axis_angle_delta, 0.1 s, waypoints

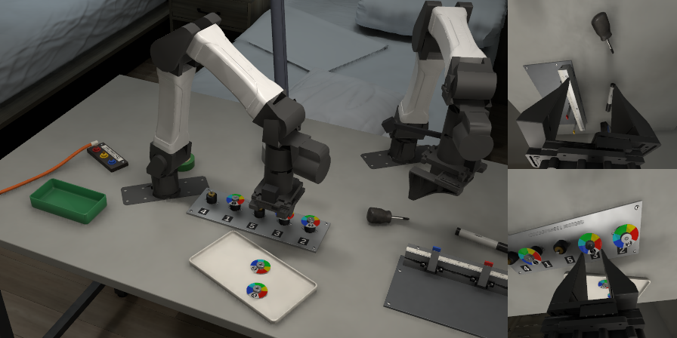R 253 -80 52, -1 0 -100, 65 76 -1, 30. L 351 172 139, 1 -1 -100, -54 84 -2, 75. Camera 1203 -438 861, -78 24 -57, 27 96 3

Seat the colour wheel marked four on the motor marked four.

right position: 9.8 -5.9 1.0; rotation: -0.02 -0.02 -1.00 20.3
left position: 0.0 0.0 0.0; rotation: -0.19 -0.97 -0.14 0.1
